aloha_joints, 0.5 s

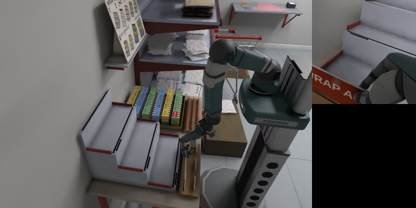R joints -35 57 134 -56 42, 397 274 957, -2 47 -88, 100 4 0, 0, tips 15 40 124, 16 55 125, 6 44 68. Torso joints 850. Base. Camera 419 985 1845, 15 -77 -62, -98 -18 -1
[-0.605, 0.989, 2.333, -0.973, 0.730, 0.00, 0.015, 0.040, 0.124, 0.016, 0.055, 0.125, 0.006, 0.044, 0.068, 0.850, 0.000, 0.000, 0.000]

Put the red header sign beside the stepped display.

[-0.545, 0.721, 2.307, -0.741, 0.684, 0.00, 0.016, 0.049, 0.120, 0.018, 0.045, 0.122, 0.006, 0.044, 0.064, 0.850, 0.000, 0.000, 0.000]
